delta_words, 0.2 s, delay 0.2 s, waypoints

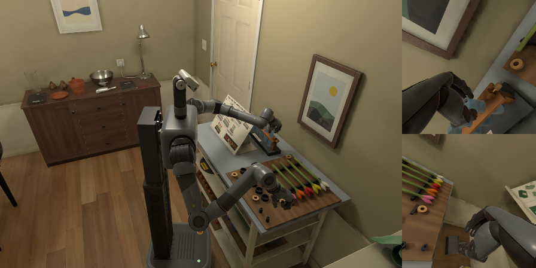R 376 974 841, -2 100 0, 100 2 -2, 25, tips 17 26 123, 25 67 125, 6 68 125, -13 40 67. L 505 1025 1545, -10 93 35, -95 2 -32, 23, tips 16 -27 123, 25 -66 124, 6 -68 125, -14 -43 56. Base. Camera 1186, 0 56 83, 100 0 0

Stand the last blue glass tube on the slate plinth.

R up 1 away 1 tipaway 0t500500500i500500500m500502500r500500498 L left 1 down 19 tipaway 0 close 14t501482495i499508498m500512495r500500500 B501500500
